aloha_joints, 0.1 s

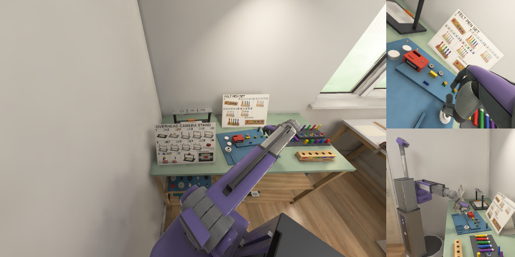R joints 99 89 198 33 -71 -65, 43 -730 967, 0 0 -100, 77 -64 0, 2, tips 18 33 104, 19 62 104, 6 37 87, -8 31 79, -18 32 70. Torso joints 683. Base. Head -49 44. Camera 8 107 1668, 48 -54 -69, -75 -66 0
[1.721, 1.549, 0.198, 0.578, -1.237, -1.131, 0.02, 0.018, 0.033, 0.104, 0.019, 0.062, 0.104, 0.006, 0.037, 0.087, -0.008, 0.031, 0.079, -0.018, 0.032, 0.070, 0.683, 0.000, 0.000, 0.000, -0.847, 0.759]

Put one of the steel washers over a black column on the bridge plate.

[1.790, 1.526, 0.224, 0.596, -1.254, -1.211, 0.02, 0.018, 0.033, 0.104, 0.019, 0.063, 0.104, 0.006, 0.037, 0.087, -0.009, 0.031, 0.078, -0.017, 0.033, 0.070, 0.683, 0.000, 0.000, 0.000, -0.847, 0.759]
